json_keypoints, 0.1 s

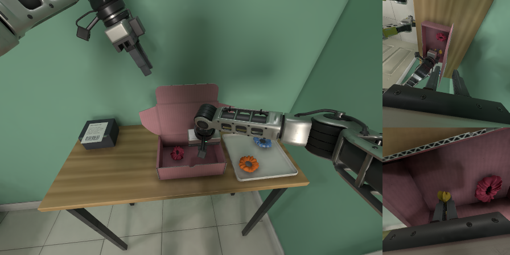R 520 -112 31, 21 -2 -98, 5 100 -1, 5. L 581 49 348, -1 -38 -93, 100 -4 0, 30. Base. Camera 122 -12 527, 73 -11 -68, -14 -99 0
{"right": {"points": [495.4, -110.2, 148.2, 519.5, -124.5, 30.9, 520.6, -99.7, 30.7]}, "left": {"points": [582.8, 93.9, 459.6, 606.6, 47.6, 348.6, 556.1, 49.7, 348.4]}, "base": [0.0, 0.0, 0.000]}

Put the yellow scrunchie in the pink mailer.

{"right": {"points": [497.0, -111.5, 140.2, 520.3, -144.6, 22.7, 523.3, -79.8, 22.9]}, "left": {"points": [582.7, 93.9, 459.6, 606.5, 47.7, 348.5, 556.1, 49.8, 348.3]}}
